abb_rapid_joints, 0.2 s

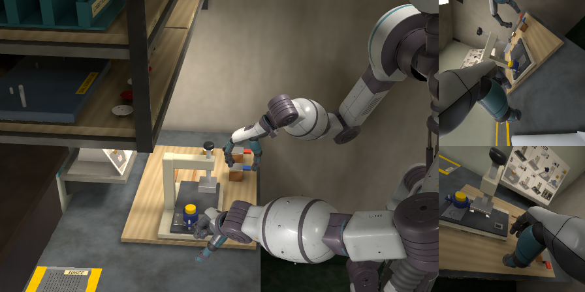R joints 13 29 -18 132 -1 -101 54, 514 -243 164, 3 1 -100, 88 -48 2, 62, tips 21 17 153, 30 99 154, 6 99 155. L joints 86 50 -102 95 111 -21 -80, 717 135 152, 49 -12 -86, 6 99 -10, 43, tips 21 -15 153, 21 -102 155, 8 -55 93. Torso joints 554. Base. Camera 864 1218 1137, -15 -84 -52, -99 17 2
T_ROB_R: MoveAbsJ [13.3,28.9,-17.7,132.4,-0.7,-100.6,54.2], vmax, fine, tool0;
T_ROB_R: g_MoveTo 62.0;
T_ROB_R: Set_thumb [21.1,16.7,153.3];
T_ROB_R: Set_index [30.0,98.8,154.5];
T_ROB_R: Set_middle [5.9,99.3,154.6];
T_ROB_L: MoveAbsJ [86.1,50.4,-102.1,95.5,110.9,-20.8,-79.8], vmax, fine, tool0;
T_ROB_L: g_MoveTo 43.2;
T_ROB_L: Set_thumb [21.2,-14.7,153.2];
T_ROB_L: Set_index [21.3,-101.8,154.5];
T_ROB_L: Set_middle [8.4,-54.6,92.9];
Set_torso [553.8];
Set_base [0.0,0.0,0.0];

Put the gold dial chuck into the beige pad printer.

T_ROB_R: MoveAbsJ [10.9,32.3,-11.6,131.2,3.5,-97.3,52.6], vmax, fine, tool0;
T_ROB_R: g_MoveTo 62.3;
T_ROB_R: Set_thumb [21.1,16.3,153.3];
T_ROB_R: Set_index [29.9,98.7,154.4];
T_ROB_R: Set_middle [6.0,98.9,154.6];
T_ROB_L: g_MoveTo 43.3;
T_ROB_L: Set_thumb [21.4,-14.6,153.2];
T_ROB_L: Set_index [21.4,-102.0,154.5];
T_ROB_L: Set_middle [8.4,-54.6,93.0];
Set_base [0.1,-0.2,0.0];
